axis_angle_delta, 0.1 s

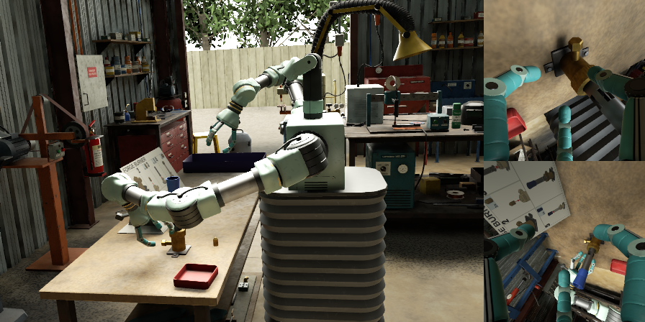R 413 -249 325, 52 17 -84, -62 75 -23, 81, tips 0 -49 147, 42 24 147, -42 24 147. L 541 104 91, -36 -45 -82, 42 -86 29, 66, tips 0 41 147, 36 -21 147, -36 -20 147. Base. Camera 22 1475 653, 16 -96 -22, -99 -15 -5

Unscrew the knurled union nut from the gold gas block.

right position: 0.0 0.0 0.0; rotation: 0.83 0.55 -0.10 0.1; gripper: 8.2; thumb: 0.0 0.0 0.0; index: 0.0 0.0 0.0; middle: 0.0 0.0 0.0
left position: -1.7 -2.6 -1.8; rotation: -0.23 0.90 0.38 0.1; gripper: 5.5; thumb: 0.0 -0.3 0.0; index: -0.2 0.1 0.0; middle: 0.3 0.1 0.0
base: 0.0 0.0 0.0
